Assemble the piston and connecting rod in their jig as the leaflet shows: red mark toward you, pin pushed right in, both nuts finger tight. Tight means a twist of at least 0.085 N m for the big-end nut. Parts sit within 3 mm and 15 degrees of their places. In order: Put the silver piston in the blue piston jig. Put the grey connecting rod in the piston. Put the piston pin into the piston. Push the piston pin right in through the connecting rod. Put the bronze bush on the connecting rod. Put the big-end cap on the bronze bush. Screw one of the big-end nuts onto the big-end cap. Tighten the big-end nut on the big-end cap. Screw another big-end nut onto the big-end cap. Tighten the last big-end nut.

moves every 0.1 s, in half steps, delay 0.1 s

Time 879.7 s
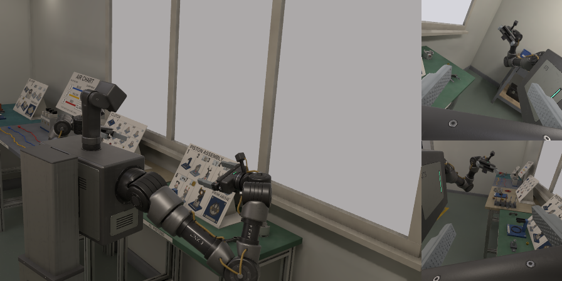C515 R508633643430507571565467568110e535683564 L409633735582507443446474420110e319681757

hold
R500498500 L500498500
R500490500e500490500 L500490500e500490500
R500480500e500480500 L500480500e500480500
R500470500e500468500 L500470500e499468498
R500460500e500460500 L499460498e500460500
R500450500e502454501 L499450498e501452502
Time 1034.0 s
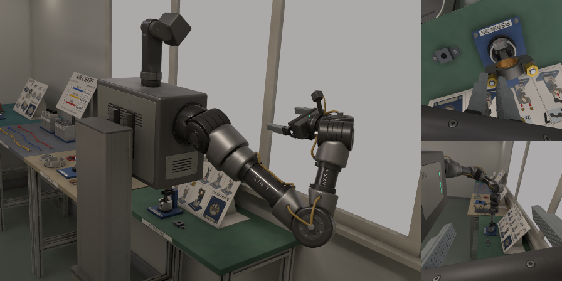C515 R559573604443507582576467556110e572623523 L465687760500600500505500600014e410593762

L500500500500612500500
L500500500500612500500e505486503
L501500502502610499500
L501500502502612499500
L501500502502612499500
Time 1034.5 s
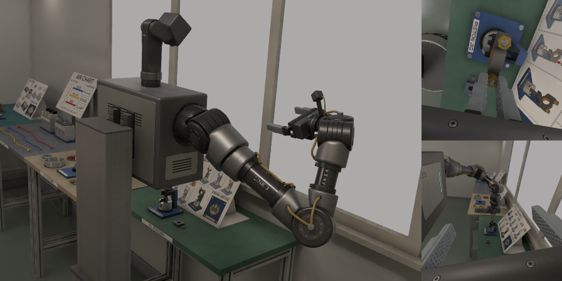C515 R559573604443507582576467556110e572623523 L465687760500600500586500551014e412590762

L500500500500612500500
L498500501500610500500e507486502
L498500501500610500500
L500500500500612500500
L500500500500612500500
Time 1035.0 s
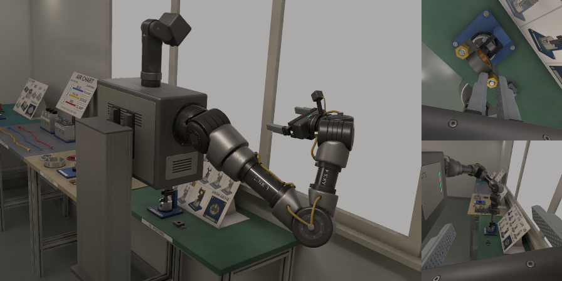C515 R559573604443507582576467556110e572623523 L465687760500600500590500457014e413588763

L500500500500612500500
L500500500500612500500
L500500500500612500500e509486501
L501500502500612500500
L501500502500612500500
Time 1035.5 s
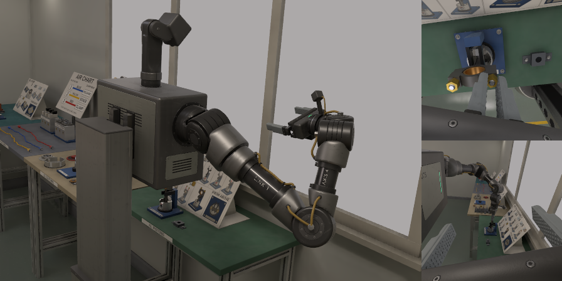C515 R559573604443507582576467556110e572623523 L465687760500600500514500401013e414585763

L500500500500612500500
L500500500499612498500e504486501
L500500500499606498500
L500500500500570500500
L500500500502530499504
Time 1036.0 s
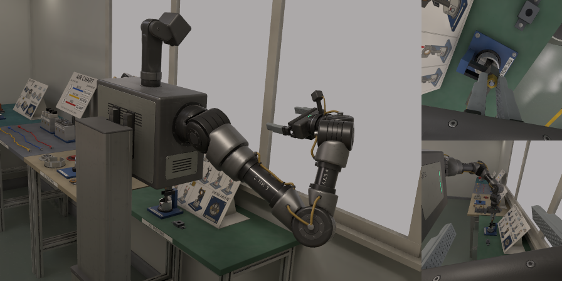C515 R559573604443507582576467556110e572623523 L465687760500600499430499429015e416583763

hold
hold
hold
hold
hold
L501500502500474500500
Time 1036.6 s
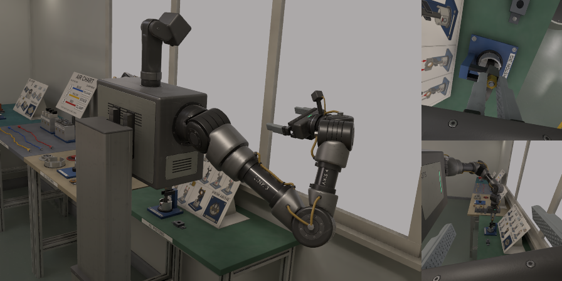C515 R559573604443507582576467556110e572623523 L465687760500600500426500433015e416583763

L502500501500450500500
L500500500500448500500
L500500500502460499500
L502500499502468499500
L502500499500474500500
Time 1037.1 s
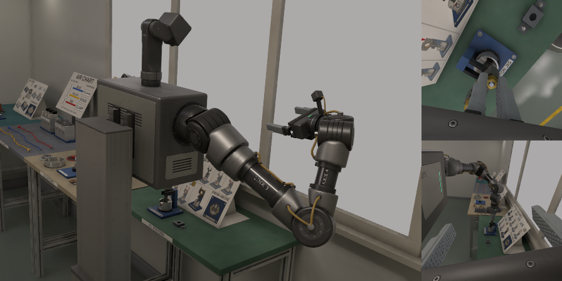C515 R559573604443507582576467556110e572623523 L465687760500600500455500411014e415584763

L502500499499484498504
hold
L500500500500498500500
hold
hold
hold
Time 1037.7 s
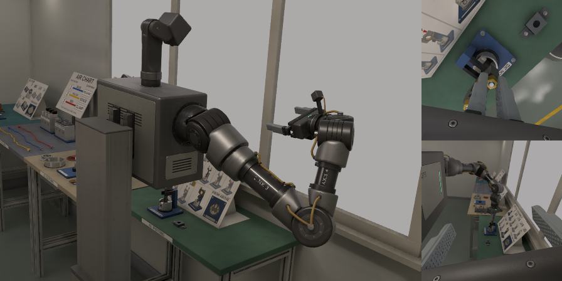C515 R559573604443507582576467556110e572623523 L466687760500600500461500408014e415584763

hold
L498500499500496500500
L498500499500494500500
hold
hold
L499500498500500500510
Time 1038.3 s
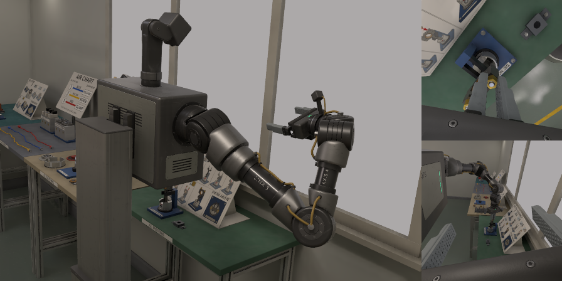C515 R559573604443507582576467556110e572623523 L465687760500600500464500407014e415584763

hold
hold
hold
L500496500
L500474500
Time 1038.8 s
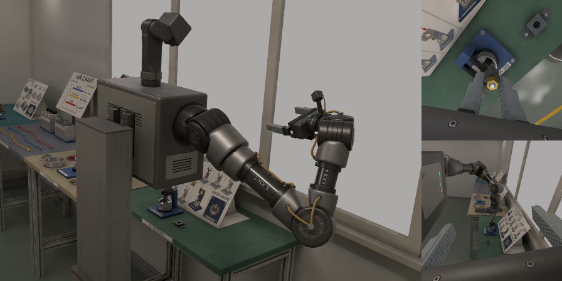C515 R559573604443507582576467556110e572623523 L465687760500600500464500407024e415584763

L497446497
L481420485e467452502
L464408471500500500540
L456418465500500500540
L459440469498500501537
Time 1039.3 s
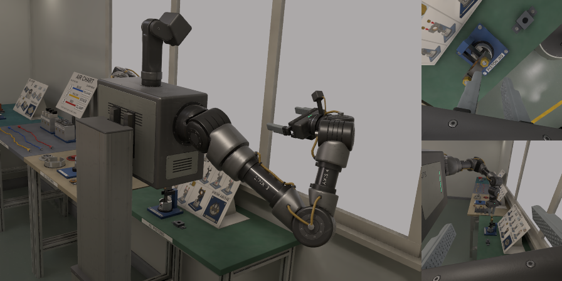C515 R559573604442507582576467556110e572623523 L460669755501600501464501407043e405575762

L475470480
L492490494
hold
hold
hold
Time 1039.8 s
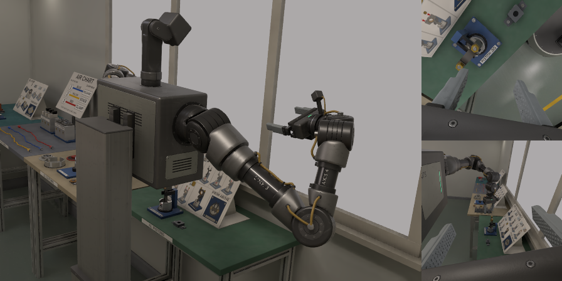C515 R559573604443507582576467556110e572623523 L457665753500600500464500407066e401573762

hold
hold
hold
hold
hold
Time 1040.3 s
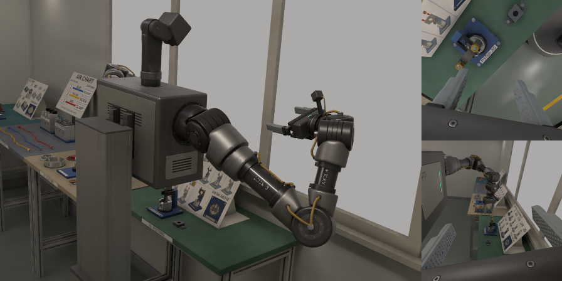C515 R559573604443507582576467556110e572623523 L457665753500600500464500407066e402573762

hold
hold
hold
hold
hold
hold
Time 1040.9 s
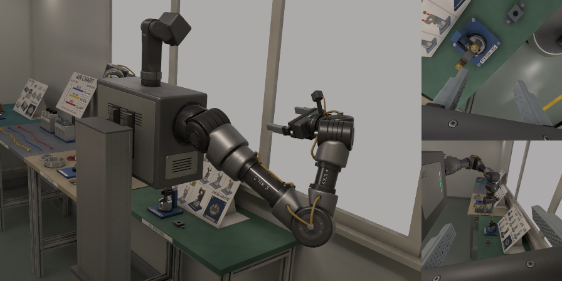C515 R559573604443507582576467556110e572623523 L457665753500600500464500407066e402573762

hold
hold
hold
hold
hold
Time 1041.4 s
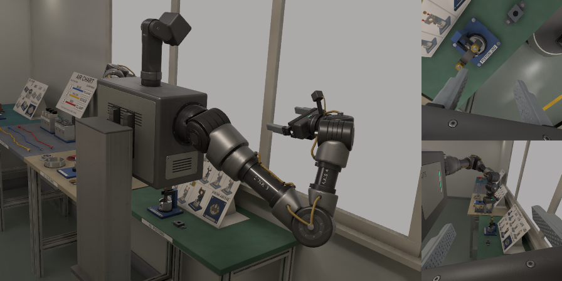C515 R559573604443507582576467556110e572623523 L457665753500600500464500407066e402573762

done
